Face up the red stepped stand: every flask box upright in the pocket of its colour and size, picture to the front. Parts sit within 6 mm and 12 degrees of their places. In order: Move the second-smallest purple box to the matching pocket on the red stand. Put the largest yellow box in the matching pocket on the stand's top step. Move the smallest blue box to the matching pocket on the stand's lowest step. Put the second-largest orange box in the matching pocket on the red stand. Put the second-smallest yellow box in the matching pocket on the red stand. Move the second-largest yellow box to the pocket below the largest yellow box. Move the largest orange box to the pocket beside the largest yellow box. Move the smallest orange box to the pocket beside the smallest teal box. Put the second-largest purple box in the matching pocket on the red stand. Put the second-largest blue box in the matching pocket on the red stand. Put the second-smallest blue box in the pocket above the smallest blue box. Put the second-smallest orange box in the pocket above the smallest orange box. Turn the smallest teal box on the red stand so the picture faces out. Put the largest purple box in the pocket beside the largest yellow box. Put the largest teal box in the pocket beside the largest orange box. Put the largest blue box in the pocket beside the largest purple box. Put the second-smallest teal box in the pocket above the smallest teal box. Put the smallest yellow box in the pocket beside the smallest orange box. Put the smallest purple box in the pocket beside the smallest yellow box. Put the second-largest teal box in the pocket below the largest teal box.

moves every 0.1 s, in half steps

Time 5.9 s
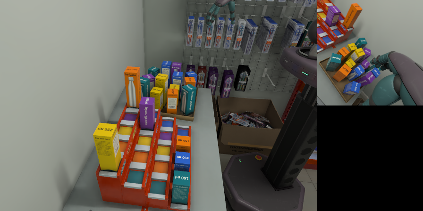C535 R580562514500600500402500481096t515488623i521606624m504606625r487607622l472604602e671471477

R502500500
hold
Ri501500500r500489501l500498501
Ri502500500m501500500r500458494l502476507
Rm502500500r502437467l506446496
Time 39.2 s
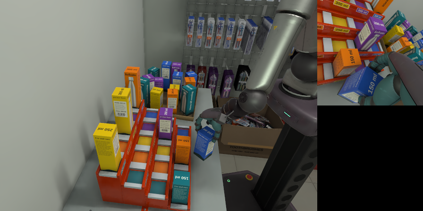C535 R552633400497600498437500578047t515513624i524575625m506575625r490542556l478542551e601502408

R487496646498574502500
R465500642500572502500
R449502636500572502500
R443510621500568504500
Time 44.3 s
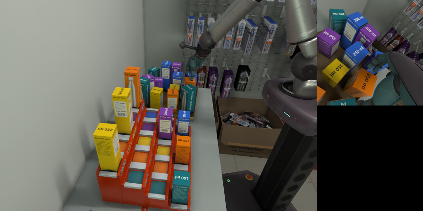C535 R548625502488599489494510599071t515504624i524590626m506590625r490540566l479539560e602501449

R508510518
hold
R502500500
R502500500500500500500
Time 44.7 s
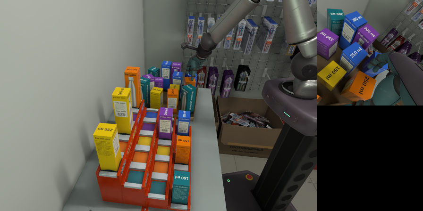C535 R549627504487599489493510599071t515504624i524590626m506590625r490540566l479539560e601502450

hold
R502498500
hold
R502506500t500505500i500495500m500495500
R502524500
R500540500t500505500i500495500m500495500
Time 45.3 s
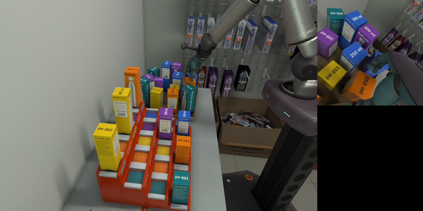C535 R549628504487599489493510599064t515507624i524586625m506586625r490540566l479539560e600503450

R500550500t500505500i500495500m500495500
R500546498t500505500i500495500m500495500
R502532498t500504500i500495500m500495500
R502518500t500504500i500495500m500495500
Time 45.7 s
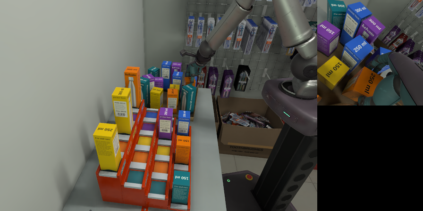C535 R549636504487599489493510599053t515512624i524580626m506580625r490540566l479539560e592508449

R504506500t500504500i500495500m500495500
Rt500499500i500499500m500499500
Rt500507499i499498499m500498499l500500499
R502494498t500515498i499495499m500495498r500500497l500500497
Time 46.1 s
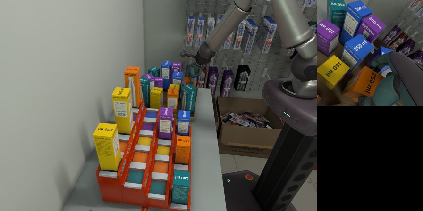C535 R549637504487599489493510599050t515513624i524578625m506578625r490540565l479539559e591508448

R502482498t501520497i499492499m500492498l501500497
R502456500i499491499r500500497
R502424502t501519497i499489499m499490498r500500497l501501498
R502392500m499489498l500500498e600444515
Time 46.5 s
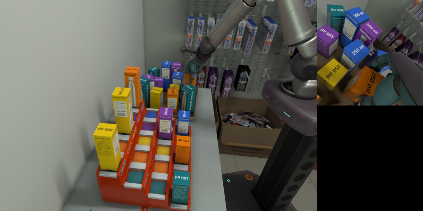C535 R549629504487599489493510599047t515515624i524577625m506578625r490540561l479540556e597505449

R502372500r500500497l500500498e612442503
R502364500m500490498r500501497l500500498
R502370498
R502390498r500501498l500501498
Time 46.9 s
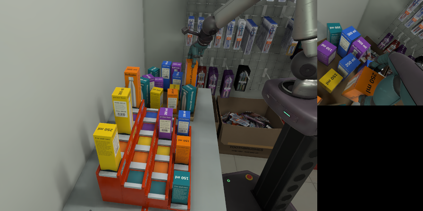C535 R549607504487599489493510599047t515515624i523577625m506577625r490541558l479540553e614496448

R502420498
R502450500
R502474500r500501499l500501498
hold
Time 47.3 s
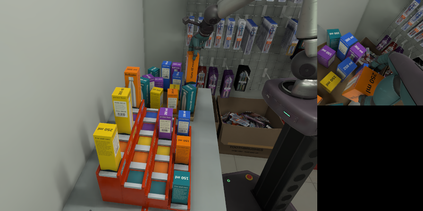C535 R549599504487599489493510599047t515515624i523577625m506577625r490541557l478541551e621493445

hold
Rr499501499
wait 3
R502500498
hold
hold
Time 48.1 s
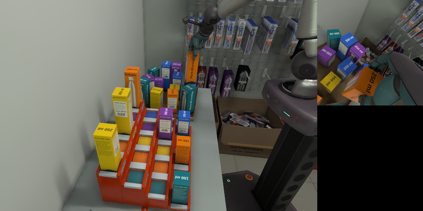C535 R549599504487599489493510599047t515515624i523577625m506577625r490542556l478542551e621493445

hold
R500482500500490500500
R498466498500480500500
R494448490500466500500
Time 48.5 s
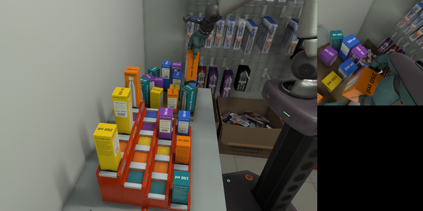C535 R548596504488599488487510599047t515515624i523577625m506577625r490542556l478542551e623493445

R490444478500454498500
R482444462500444498500
R474448446500436498500
R465454430502432498500
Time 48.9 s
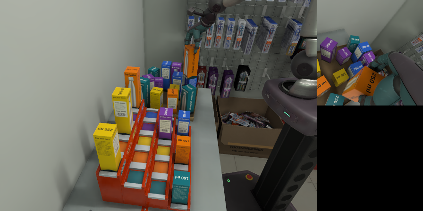C535 R545588497494599485456511589047t515515624i523577625m506577625r490542556l478542551e629491442

R459458416502428498500
R453464404502428498500
R449466394502428498500
R447470386502428500500
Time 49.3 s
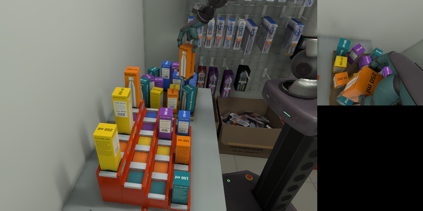C535 R537582481501599486424510564047t515515624i523577625m506577625r490542556l478542551e633490441

R443474379502426500500
R443478373502426500500e492504520
R441482369502428498500
R441486367502428500500
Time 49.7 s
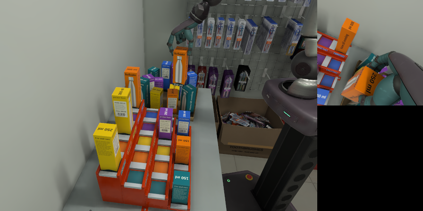C535 R528578460507599489404510528047t515515624i523577625m506577625r490542556l478542551e632491443

R439490365502428500500
R439494365502428500500
R439498365502428500500
R441502367502428502500
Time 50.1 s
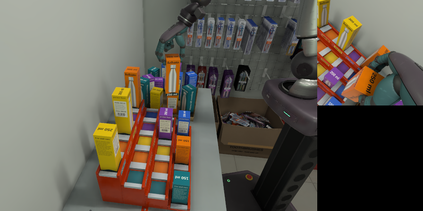C535 R519578440511599494401510492047t515515624i523577625m506577625r490542556l478542551e623493449

R441508367502428502500
R443516367502430502500
R445524369500430502500
R447536374500428502500e382570529
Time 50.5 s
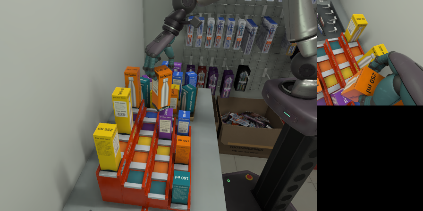C535 R508581415512599501415510448047t515515624i523577625m506577625r490542556l478542551e607500455

R449544380500428504500e378582519
R451554386502428504500e376590507
R455562394502430504500
R461568404500430504500
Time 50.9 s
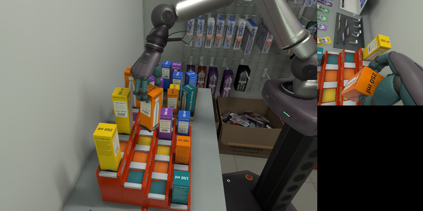C535 R499590396509599506444510418047t515515624i523577625m506577625r490542556l478542551e587515457

R467570416500434502500
R473568428500438502500
R477564442500444504500
R484554456500454504500
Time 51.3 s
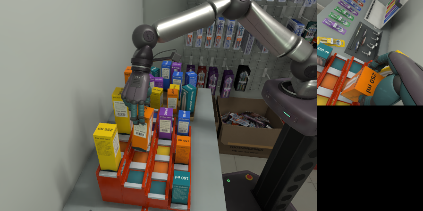C535 R494602384505600509476510403047t515515624i523577625m506577625r490542556l478542551e571530452

R490542470500466502500
R496524484500480502500
hold
hold
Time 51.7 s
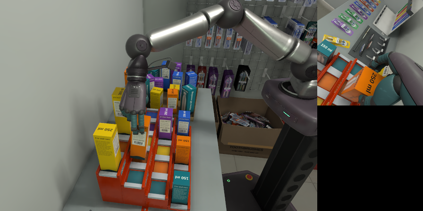C535 R493606381503600509488510401047t515515624i523577625m506577625r490542556l478542551e567537448

hold
hold
hold
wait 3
R504500502498500500500
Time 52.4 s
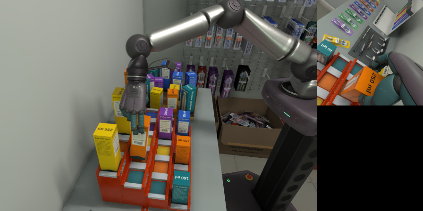C535 R493606381503600509488509401047t515515624i523577625m506577625r490542556l478542551e567537448

R506504502
R506508502
R506510500
R510508500
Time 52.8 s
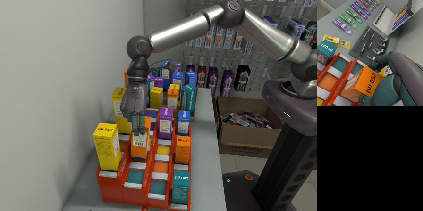C535 R493608381503600508488509401047t515515624i523577625m506577625r490542556l478542551e567538449

R512506500
R508506500498500496500
R498508502498500492500
R486512502498500486500
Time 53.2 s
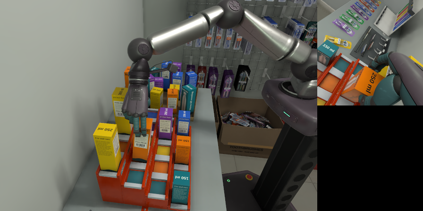C535 R494609381505600508488508401047t515515624i523577625m506577625r490542556l478542551e566539449

R480514504498500484500
R480512504498500484500
R484510504498500488500
hold
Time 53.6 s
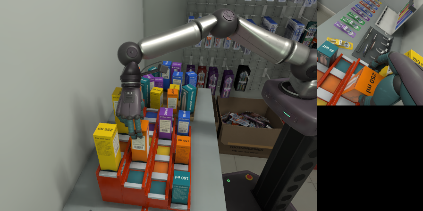C535 R491612382513599507489508401047t515515624i523577625m506577625r490542556l478542551e562546445

hold
R500500502
hold
hold
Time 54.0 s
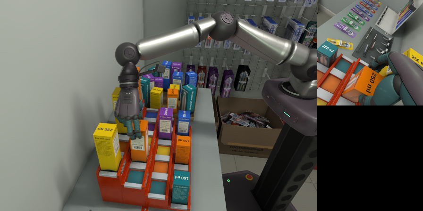C535 R490612382515599506489508401047t515515624i524577625m506577625r490542556l478542551e561547444

R502500502
Rt500510499i500495499m500495499
Rt500501500i500500501m500499500
R502498502t500498500i500502500m500502500
R502496504t500496500i500504500m500504500
R504482504t500491500i500511499m500511500r500499502l500499501
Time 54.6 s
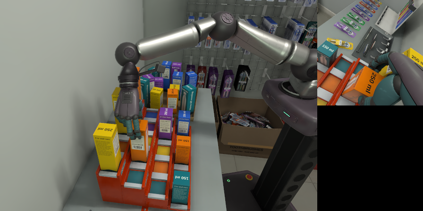C535 R490612382515599507489508401053t515512624i524580626m506580625r490542556l478542551e561547444

R504458504500500502500t500490500i500511500m500511500r501497503l501498505
R510436514500502506500t500494500i500507500m500507500r500499506l500499504
R516426536498506512500r500499504l501498504
R525432570498508516500r500500503l501499504
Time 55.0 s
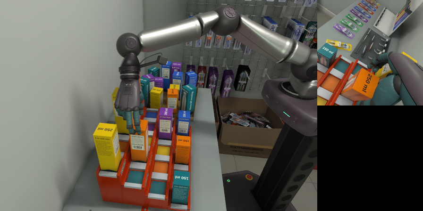C535 R491604384512599506487508401072t515503624i524590626m506590625r490540561l478540555e564541446

R535444602498510520500t500501500r500500502l501499504
R541466626500512522500r500500502e583436611
R541488636500512522500r500500502
R537512640500512522500r500500502
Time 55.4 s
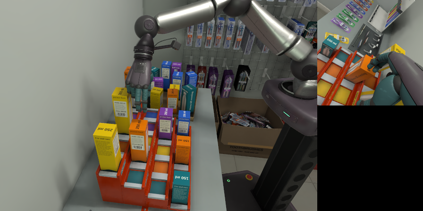C535 R496597403500600505480505402071t515504624i524590626m506590625r490540564l479539559e577530464

R531528640502510520500r500500502
R527540638502508520500
R525546636502508518500
R523550634502508516500
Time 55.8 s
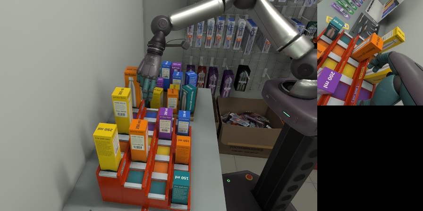C535 R500603426488599506474503403071t515504624i524590626m506590625r490540566l479539559e590527479

R523552634502508514500
R521556632502506514500
R519558632502506512500
R517558632502506512500e543552566
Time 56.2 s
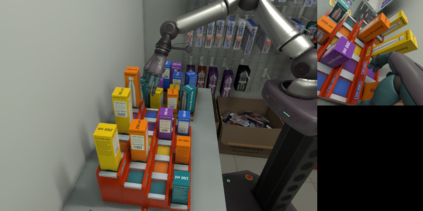C535 R502612449481598507470501405071t515504624i524590626m506590625r490540566l479539559e599532490

R515560632502506510500e539556560
R513562630502504508500
R511568628502504506500
R509570614500502504500
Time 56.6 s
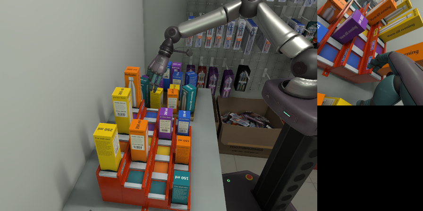C535 R504623471476597509468500405071t515504624i524590626m506590625r490540566l479539559e605542500

R507568598500502504500
R505552570
R506530538
hold
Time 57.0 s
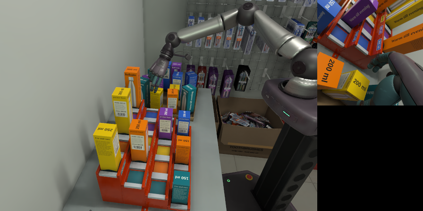C535 R504632484474596508467499406071t515504624i524590626m506590625r490540566l479539559e606551504

hold
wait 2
R502498498
R502498496
R502498494
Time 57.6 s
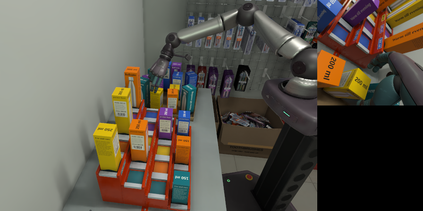C535 R504633485474596509467500406071t515504624i524590626m506590625r490540566l479539559e606551505

hold
hold
hold
hold
R504516498t500506500i500496500m500495500
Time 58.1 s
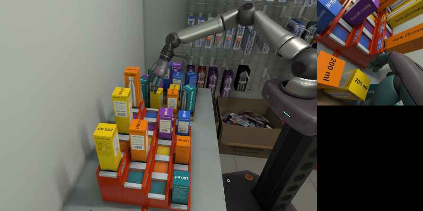C535 R504633484474596509467500406071t515504624i524590626m506590625r490540566l479539559e606551504

R504534498
R504552498t500505500i500496500m500495500
R502554498t500505500i500496500m500495500
R502544498t500505500i500496500m500495500
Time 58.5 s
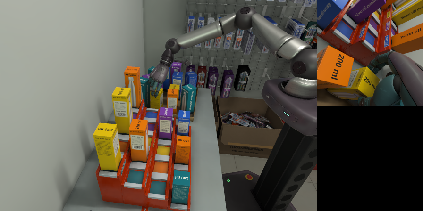C535 R504641484474596509467500406057t515511624i524584626m506582625r490540566l479539559e605555505

R502528498t500504500i500496500m500495500
Rt500504500i500495500m500495500
Rt500504500i500495500m500495500
Rt500499500i500495500m500500499
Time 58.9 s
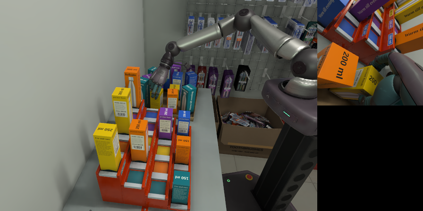C535 R504643484474596509467500406050t515513624i524579626m506578626r490540566l479539559e604557505

Ri500498500
R502492500t501507499i500497499m500496499r500500499
R502482500t501516498i499495499m500492499r500500497l500501498
R502464500t502521497i499492499m500490498l501500497
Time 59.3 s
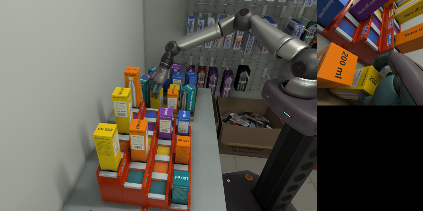C535 R504642485474596509467500406048t515515624i524578625m506578625r490540564l479539558e604557505

R504450498r500500497l501500497
R504450498t501519497i499490499m499489498r500500497l501500497
R502462498r500500497
R502478498r500500497l500500498
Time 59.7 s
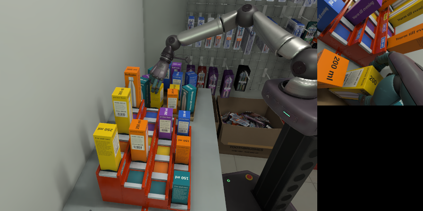C535 R505635484474596509467500406047t515515624i523577625m506577625r490540560l479539555e605552505

Rr500501497l500500498
hold
hold
Rt500520497r499501498l500501499
hold
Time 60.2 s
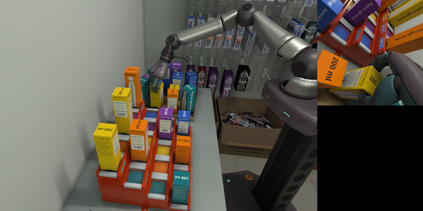C535 R505635484474596509467500406047t515515624i523577625m506577625r490541557l479540552e606552505

R500482490500506500500
R498456476500516500500r500502499l500501499
R496424456500528500500
R497398438500538498500
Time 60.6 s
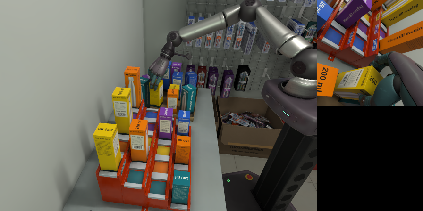C535 R504627480476596511458500409047t515515624i523577625m506577625r490543556l478541551e607546503

R497386422500544498500
R499384410498548498500
R503390400498548498500
R507396392496550498500
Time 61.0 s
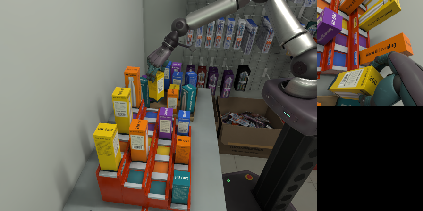C535 R504608466481597517435500424047t515515624i523577625m506577625r490543556l478541551e609524491

R507404386498550498500
R509410380496550498500
R509420374498550498500
R511432368496550498500
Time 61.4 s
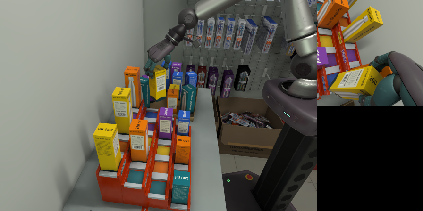C535 R505594446488597520416500446047t515515624i523577625m506577625r490543556l478541551e610504467

R511448362498550498500e507440342
R511466358496550500500e505460364
R513480358496550500500e499476380
R515486360496550500500e497486390
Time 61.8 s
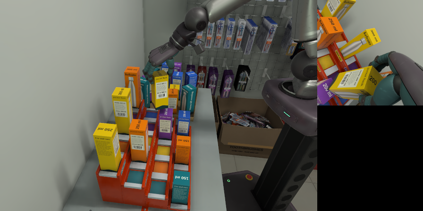C535 R507589426494598521405501468047t515515624i523577625m506577625r490543556l478541551e611496442

R515498368496550500500
R517522382496550500500
R517556404496546502500
R515594428496540502500
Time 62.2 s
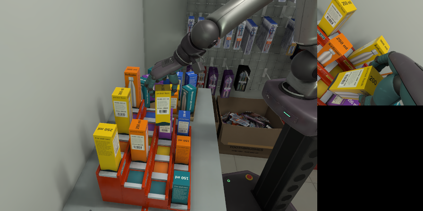C535 R510594404500598519400500499047t515515624i523577625m506577625r490543556l478541551e609496426

R512620454498530502500
R512636480498520500500
R510632500
R506612516
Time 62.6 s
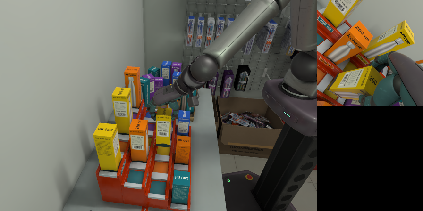C535 R511616400502598519401500510047t515515624i523577625m506577625r490543556l478541551e599502415

R504580520
R504544516t500519497i500491499m500489497l500501500
hold
hold
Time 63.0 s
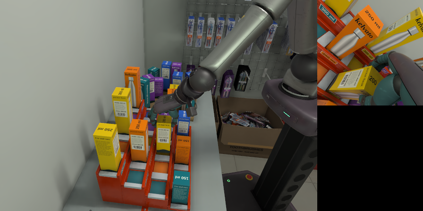C535 R512624402502598518401500510047t514515624i524577626m506577625r490543556l478542551e594506410

hold
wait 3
R500500506
hold
hold
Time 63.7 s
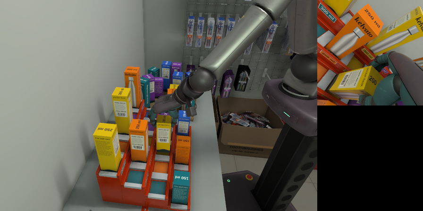C535 R511624403502598518401500510047t514515624i524577626m506577625r490543556l478542551e594506410

hold
hold
R502502502500504502500
R502506502500508502500
R502514502
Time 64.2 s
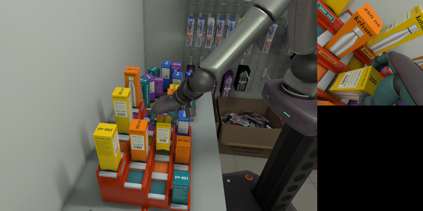C535 R511625403502598518401500513047t514515624i524577626m506577625r490543556l478542551e594507409

R502518504
R502516508
R504510514
R504506510504500500500
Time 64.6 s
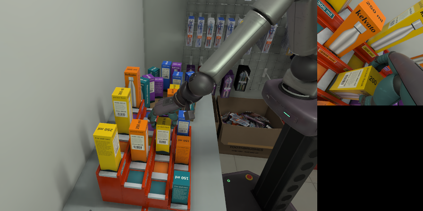C535 R511628404502598518401500514047t514515624i524577626m506577625r490543556l478542551e593508407

R502506500508500500500
R500508488514500498500
R498510482516500498500
R498510482514500498500t502520497
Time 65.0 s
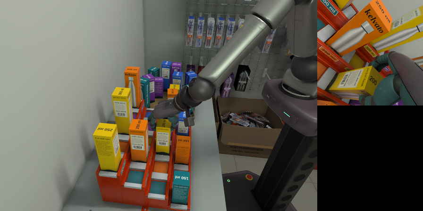C535 R511629402503597526401499514047t514515624i524577626m506577625r490543556l478542551e592510404

R500508486512500498500
hold
hold
hold
